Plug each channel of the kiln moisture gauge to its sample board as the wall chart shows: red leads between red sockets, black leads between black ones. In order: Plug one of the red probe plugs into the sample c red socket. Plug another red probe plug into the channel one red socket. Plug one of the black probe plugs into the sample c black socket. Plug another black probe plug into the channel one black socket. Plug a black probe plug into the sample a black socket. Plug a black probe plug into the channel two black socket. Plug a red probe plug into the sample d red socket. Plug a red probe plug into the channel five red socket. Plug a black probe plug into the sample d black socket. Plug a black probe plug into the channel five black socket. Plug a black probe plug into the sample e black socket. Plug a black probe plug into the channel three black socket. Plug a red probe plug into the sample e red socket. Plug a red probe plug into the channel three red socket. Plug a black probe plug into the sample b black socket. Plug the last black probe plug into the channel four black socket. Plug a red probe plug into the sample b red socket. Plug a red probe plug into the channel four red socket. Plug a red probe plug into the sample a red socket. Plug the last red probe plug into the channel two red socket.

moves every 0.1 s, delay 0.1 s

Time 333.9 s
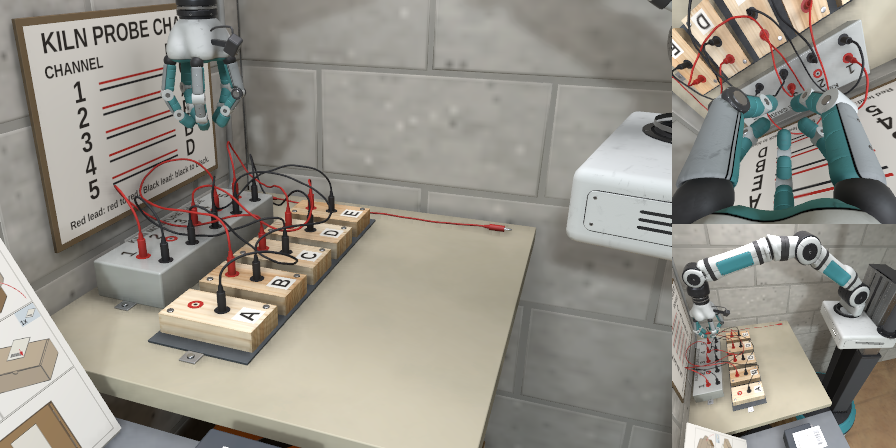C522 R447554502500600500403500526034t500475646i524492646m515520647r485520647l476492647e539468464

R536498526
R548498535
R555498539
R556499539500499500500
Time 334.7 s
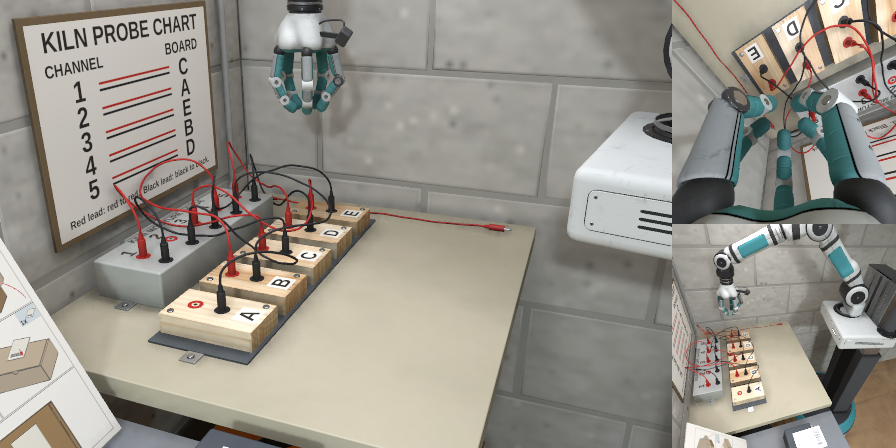C522 R487555531499600500403499524034t500475646i524492646m515520647r485520647l476492647e560453472

R521535515
R509547506
R503554500
R501553499
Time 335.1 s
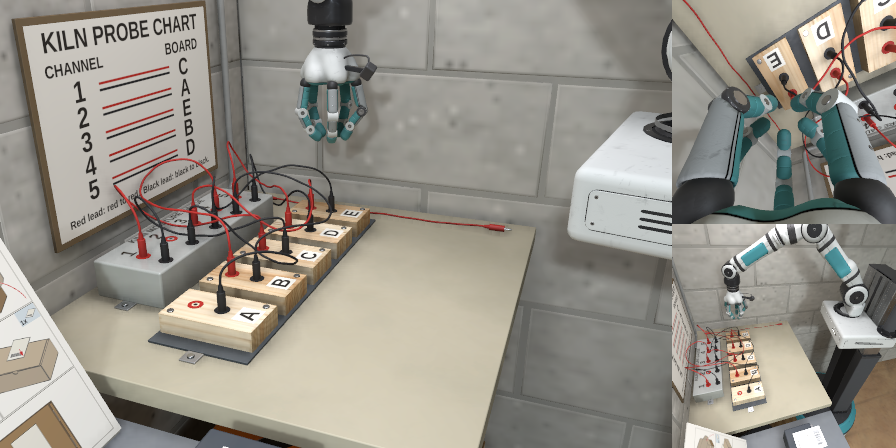C522 R495575536500600500403500524034t500475646i524492646m515520647r485520647l476492647e559458479

R501547499
R501539500
R501528500
R501520500
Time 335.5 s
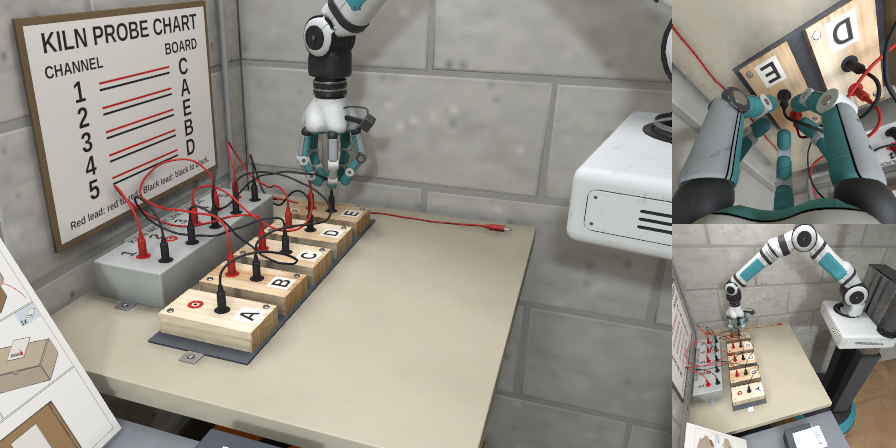C522 R494593536500600500403500524034t500475646i524492646m515520647r485520647l476492647e554466483

R501515499
R501514499m499500500
R501511500
R501507500t500501500i499500500m499499500r502498499l502501499
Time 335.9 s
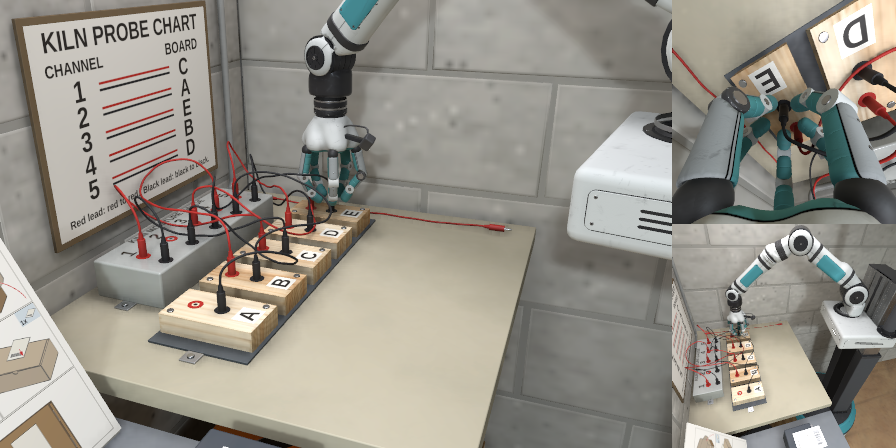C522 R494599536500600500403500524034t500475646i524492646m515520646r485520647l476492647e552469485

Rt500505500i496501500m497496500r503495499l506502499
Rr503495500l505502500
R501499500t500505500i496501500m497496500r503496500l504501500
Rt500505500i495501500m497496500r503496500l504502500
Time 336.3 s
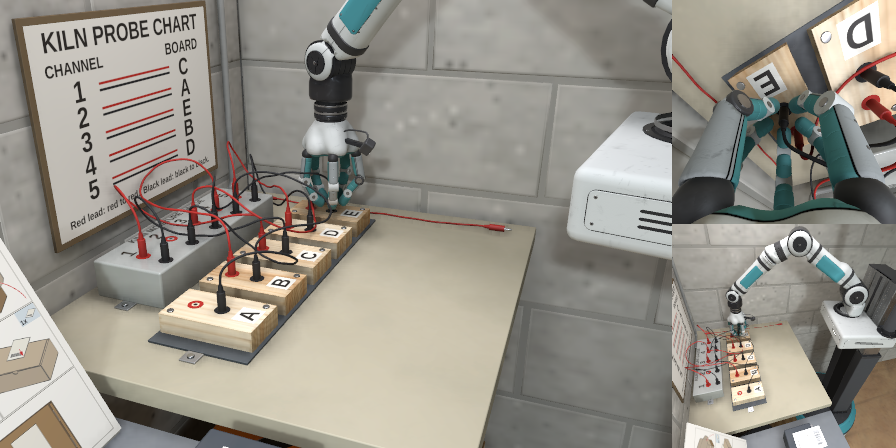C522 R494600536500600500403500524024t500480646i521493646m512516647r488516647l481494647e552470485

Rt500505500i496501500m497496500r503496500l505502500
Rt500505500i495502500m497496500r503496500l505502500
Rt500505500i495502500m497496500r503496500l505501500
Rt500505500i495502500m497496500r503495500l505501500
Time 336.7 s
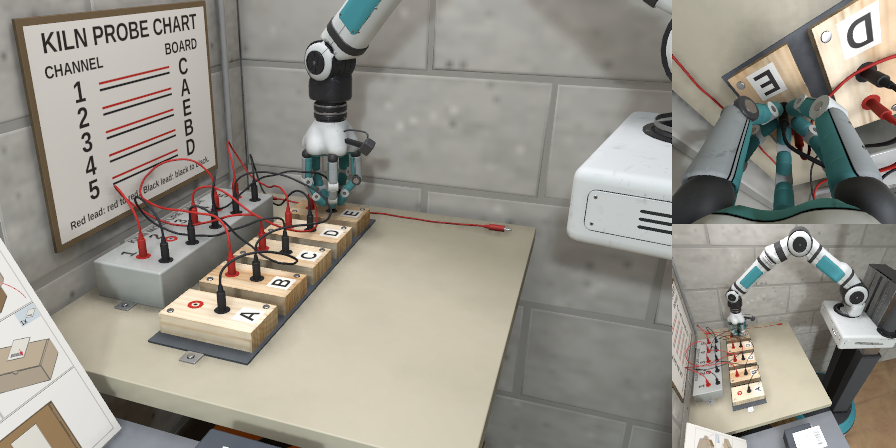C522 R494600536500600500403500524013t500486647i515495647m509512647r492511647l486496647e552470485

Rt500505500i495502500m496495500r503495500l505502500
Rt500499500i495502500m496495500r501498500l506502500
Rt500501499i498501499m498498499r502497498l502501499
Rt500514492i483505489m489485488r512484488l518506488
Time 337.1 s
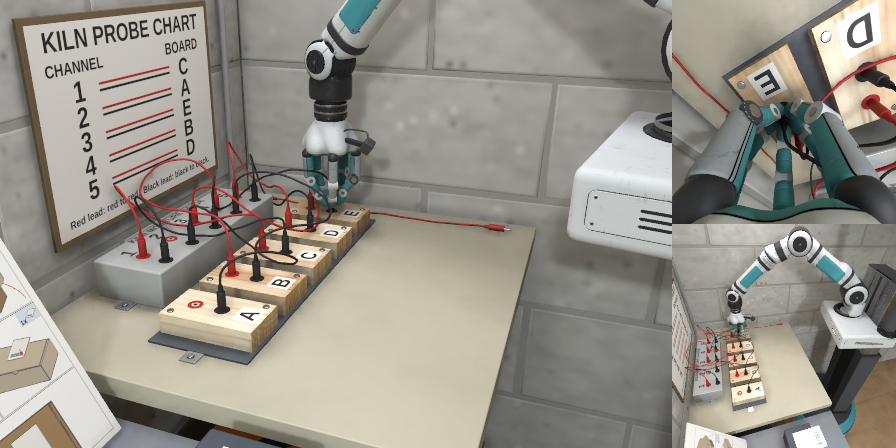C522 R494600536500600500403500524009t500486647i512496648m507510649r493510648l489496649e552470485

Rt500524485i470510476m481474475r520473475l531510475
Rt500530477i463512465m476468463r524467463l539513463
Rt500529478m477468464l538512464
Ri464512466r523468464
Rm477469465l537512465
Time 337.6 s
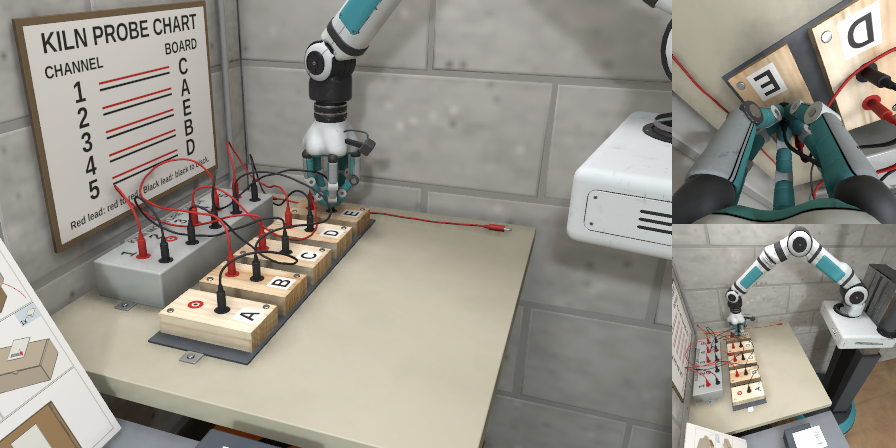C522 R494600536500600500403500524005t500489646i511497646m506509647r494508647l490497647e552470485

Rt500527481i466511470m478471469r522470468l535511468
Rt500521486i473509479m482476477r518475477l528509477
hold
hold
R500498499
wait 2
Rt500524484i469510475m480473473r520472473l532510473
R501500500
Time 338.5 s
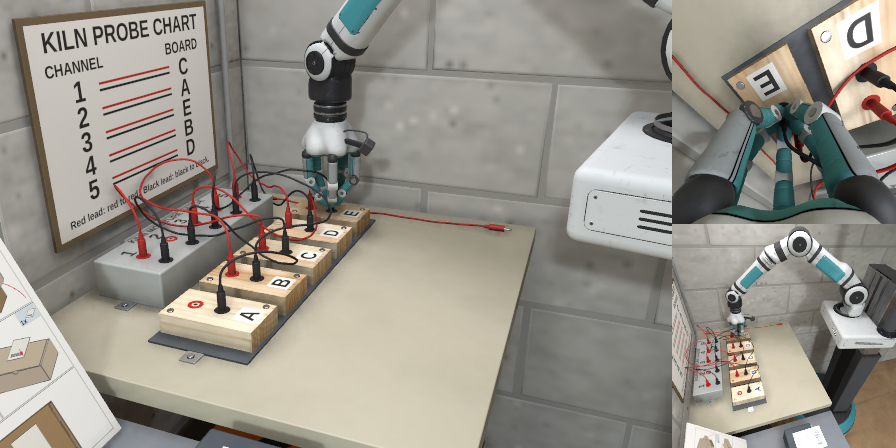C522 R494600536500600500403500524005t500489646i511497646m506508647r494508647l490497647e552470485

R501502500t500526481i466511471m478471469r522470469l535511469
R501504499t500529478i464512467m477468465r523468464l537512465
R501506499
R501508499
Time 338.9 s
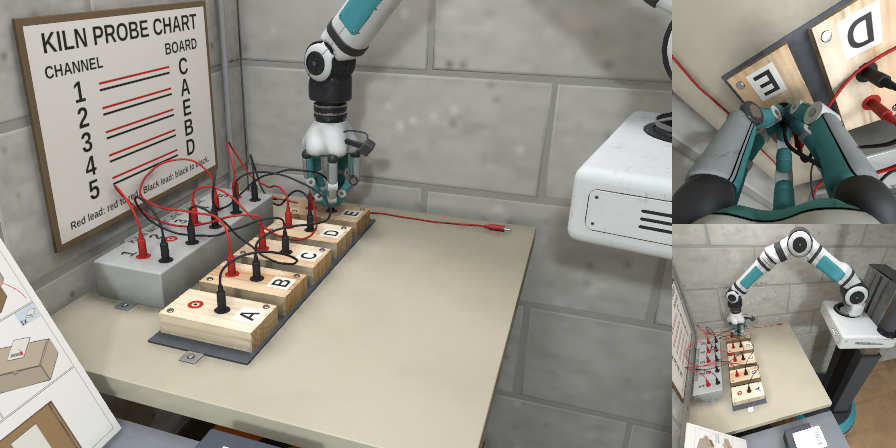C522 R494601536500600500403500524005t500489646i511497646m506508647r494508647l490497647e551470485

R501509499
R501511499
R501513499
hold
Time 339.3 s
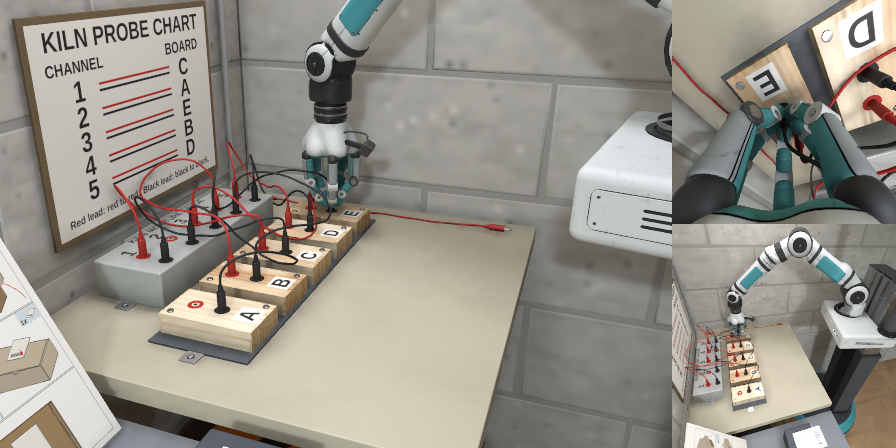C522 R494601536500600501403500524005t500489646i511497646m507508647r494508646l491497646e551471485

hold
R501509499t500525482i467510472m479472470r521471470l533511470
R501506499t500510491i484505486m489486485r510486485l516505485
R501503499t500492498i505498498m503505497r496505497l494498497
R501500499t500486500i513496500m508512500r491512500l486496500
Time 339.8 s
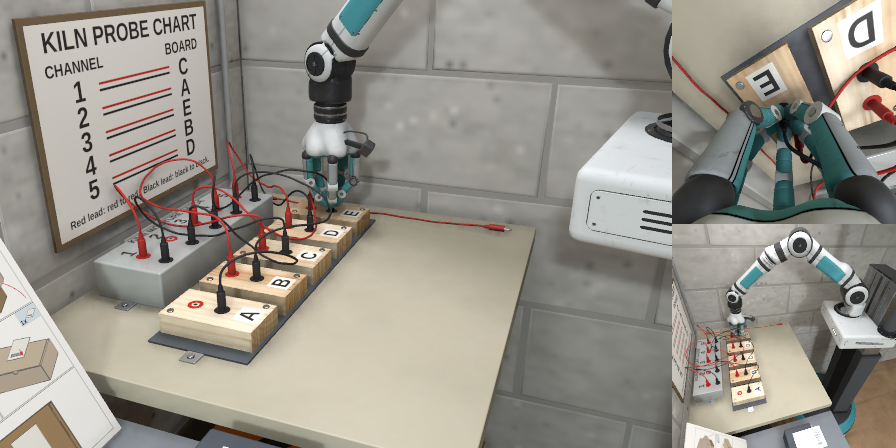C522 R494601536500600500403500524006t500488645i511496645m507508645r494508645l490496645e551471485

Rt500485502i515496502m509513502r490514502l485495502
R502496499t500491502m509513503r493510503
R502494499t500498501i504499501m506509502r498504501l496499501
R501489500m504506501
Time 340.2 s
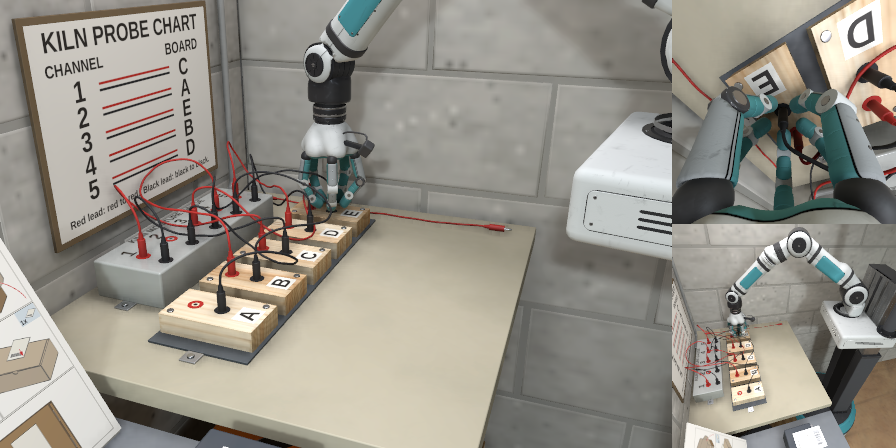C522 R494600536500600500403500524036t500474646i525492646m515521646r485521646l475492646e552470485

R501476500r501499500
R501462500m501501500r500499500l501500500
R501447500m500499500
R501439500m497496500
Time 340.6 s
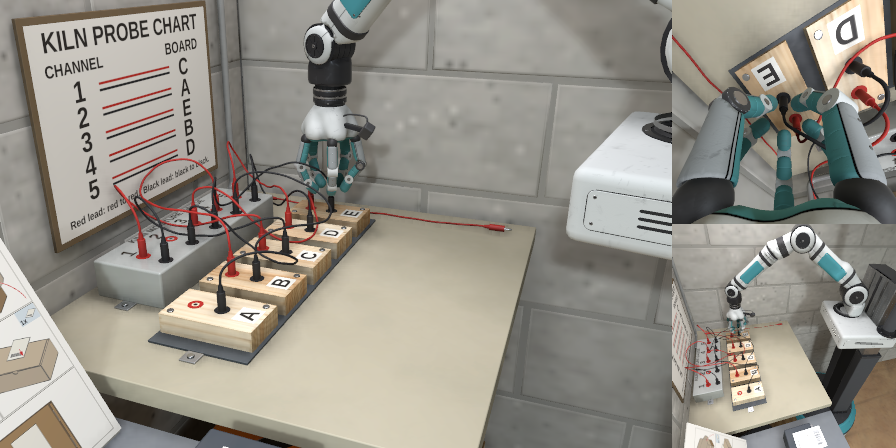C522 R494591536500600500403500524039t500475647i524492646m518525647r485520646l476492646e554465482

R501434500m497495500
R501435500t500498499i502499500m499498499r499502500l498499500
R503442499t500494500i505498500m502503499r497505500l494498500
R508455498500499500500t500498500i501499500m500501500r499502500l498500500
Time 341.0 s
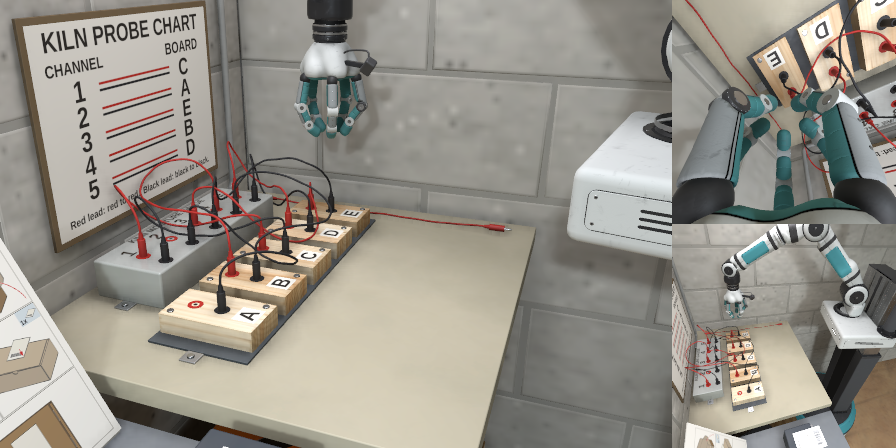C522 R494560536500600501403499524037t500474646i525492646m516522646r485521646l475492646e564451474

R519481495499498500500t500497500i503499500m502503500r498503500l496499500
R531508492499498500500t500495500i505498500m503504500r497505500l495498500
R540529490500497500500t500491500i509497500m505507500r495507500l491497500
R546539488500497499500t500490500i511497500m507509500r493509500l490497500
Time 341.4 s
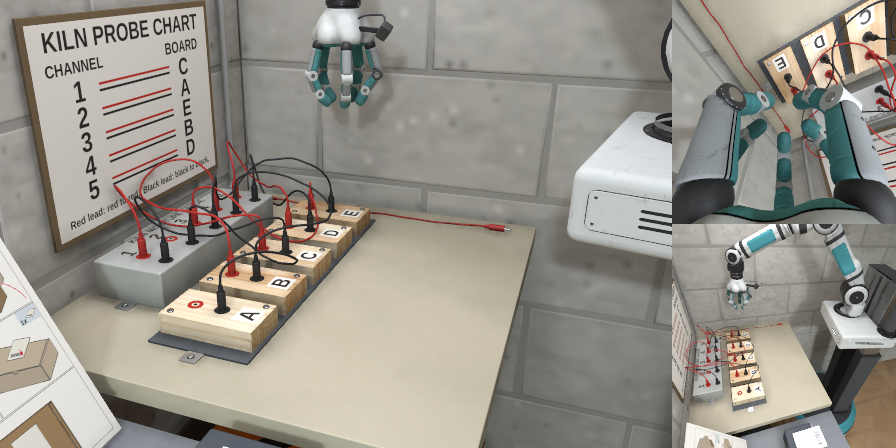C522 R504556533499600500402499522048t500468646i530490646m518526646r482526646l470490646e571446470

R549542486500497499500t500489500i511496500m507509500r493509500l489497500
R550541486500496500500t500489500i511496500m507509500r493510500l489496500
R553537485500496500500t500489500i511496500m507509500r493510500l489496500
R556532484500496500500t500489500i511497500m507510500r493510500l489496500
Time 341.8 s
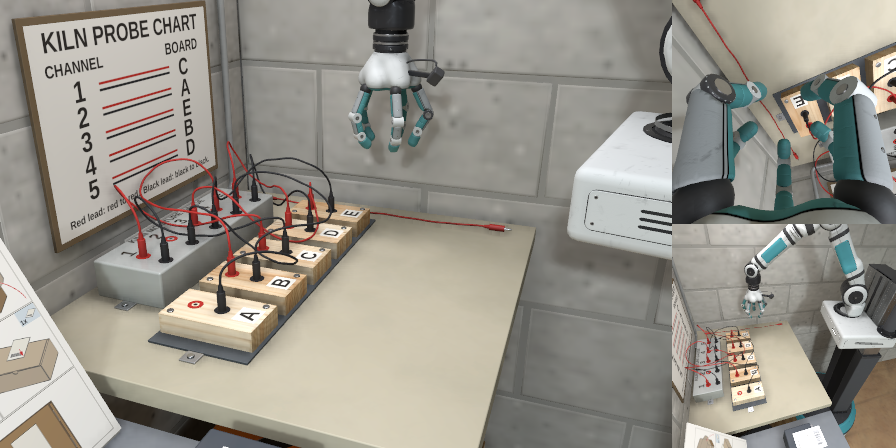C522 R522572528500600500401500517072t500456647i541486646m526535646r474535647l459487646e575444470

R558530484500496500500t500489500i511497500m507510500r493509500l489496500
R558530484500496500500t500489500i511496500m507510500r493509500l489496500
R556530484500496499500t500489500i511496500m507510500r493509500l489497500
R551530485500497499500t500491500i510497500m506508500r494508500l490497500
